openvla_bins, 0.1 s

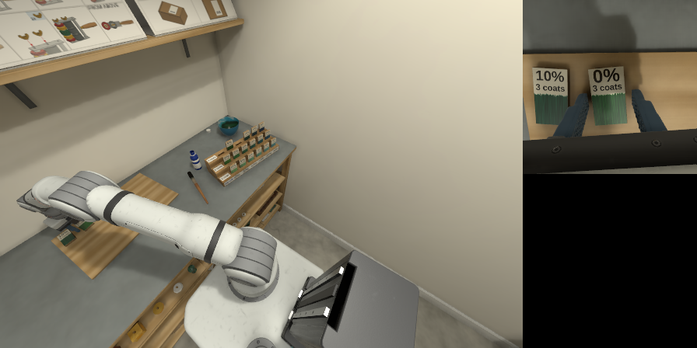R -765 213 751, -16 58 80, 41 -70 59, 52. Base. Camera 1574, 0 -65 -76

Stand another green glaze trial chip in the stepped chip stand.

128 128 128 128 128 128 28 128 128 128
